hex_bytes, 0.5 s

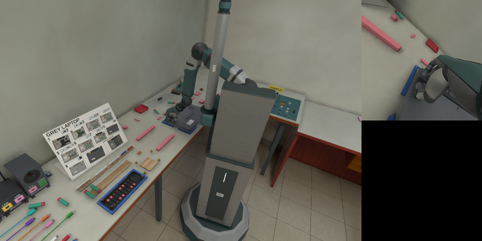R -28 902 1249, -3 100 -2, -80 -1 60, 11, tips 18 28 106, 17 66 108, 6 43 74. Base. Camera 1737, 3 58 81, 100 -5 0

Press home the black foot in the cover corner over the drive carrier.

7F87F9758800800800FC580182E8018077A1803800800800800800800
